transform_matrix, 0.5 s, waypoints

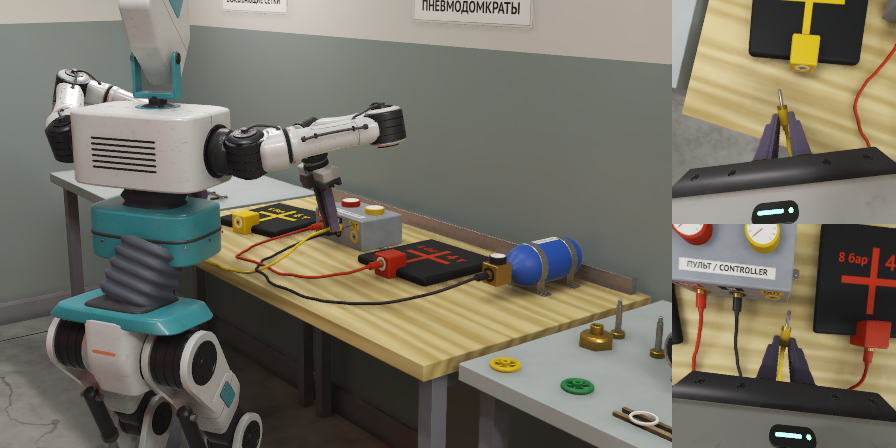R 443 -256 87, 21 -15 -97, -55 -84 1, 16. L 458 148 90, 26 -2 -97, -8 -100 0, 16. Base. Camera -1714 -1250 708, 88 40 -25, 41 -91 0
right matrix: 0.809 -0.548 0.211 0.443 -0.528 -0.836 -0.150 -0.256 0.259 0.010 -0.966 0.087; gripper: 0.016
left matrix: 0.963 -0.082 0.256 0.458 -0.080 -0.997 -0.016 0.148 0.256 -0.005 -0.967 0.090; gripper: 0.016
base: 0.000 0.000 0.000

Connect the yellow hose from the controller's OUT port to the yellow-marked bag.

right matrix: 0.838 -0.497 0.227 0.471 -0.480 -0.868 -0.126 -0.249 0.259 -0.003 -0.966 0.045; gripper: 0.000
left matrix: 0.919 -0.313 0.242 0.487 -0.302 -0.950 -0.080 0.120 0.255 0.001 -0.967 0.044; gripper: 0.000
